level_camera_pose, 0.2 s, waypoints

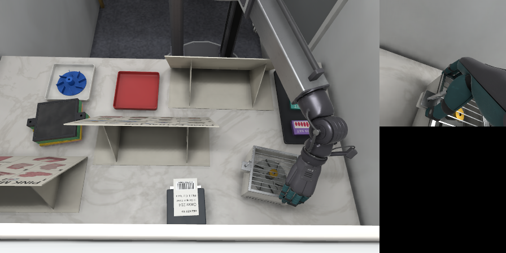R 349 786 139, 6 100 1, -35 3 -94, 84, tips 17 -5 123, 21 94 122, 4 95 123, -13 99 120, -28 95 102. Base. Camera 902, 2 92 40, 100 -3 0
R587696285506600501465503406084t500500500i500500500m500500500r500500500l500500500 B500500500

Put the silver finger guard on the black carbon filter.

R588693285499600501465500406069t501555489i499473501m501481498r501493501l500495502
